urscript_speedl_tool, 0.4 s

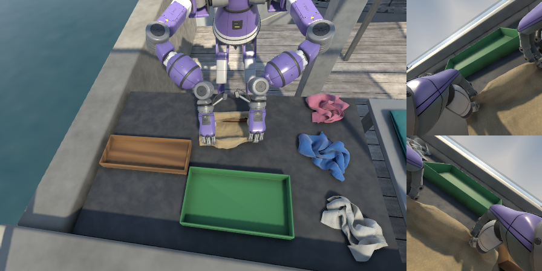R -44 810 475, 5 99 -10, -5 -10 -99, 0, tips 15 43 122, 20 57 125, 4 54 124, -12 51 121. L 123 810 479, -5 99 -9, 0 9 100, 0, tips 16 -44 122, 22 -56 125, 4 -54 124, -13 -51 122. Base. Camera 1647, -9 85 52, 99 11 0

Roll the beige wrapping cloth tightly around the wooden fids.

speedl(in_tool([0.005, -0.022, -0.078, -0.02, 0.00, 0.01]), a=5) # right
rq_move(255) # right
set_thumb([0.000, 0.000, 0.000]) # right
set_index([0.000, 0.000, 0.000]) # right
set_middle([0.000, 0.000, 0.000]) # right
set_ring([0.000, 0.000, 0.000]) # right
speedl(in_tool([0.004, 0.018, -0.057, 0.05, 0.00, 0.02]), a=5) # left
rq_move(255) # left
set_thumb([0.000, 0.000, 0.000]) # left
set_index([0.000, 0.000, 0.000]) # left
set_middle([0.000, 0.000, 0.000]) # left
set_ring([0.000, 0.000, 0.000]) # left
set_base([0.000, 0.000, 0.000])
